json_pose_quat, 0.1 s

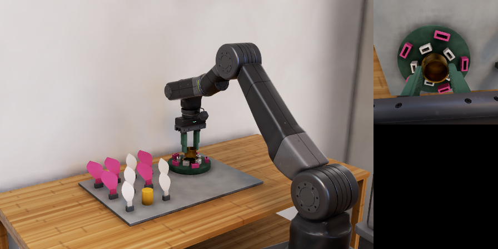R 735 1 891, -1 0 -100, -16 99 0, 43. Base. Camera -652 755 1430, 85 -45 -27, -47 -88 1
{"arm": {"position": [0.735, 0.001, 0.891], "rotation": [0.003, 0.082, -0.997, 0.000], "gripper": 0.043}, "base": [0.000, 0.000, 0.000]}

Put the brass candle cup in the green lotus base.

{"arm": {"position": [0.746, -0.005, 0.884], "rotation": [0.000, 0.081, -0.997, 0.001], "gripper": 0.039}}
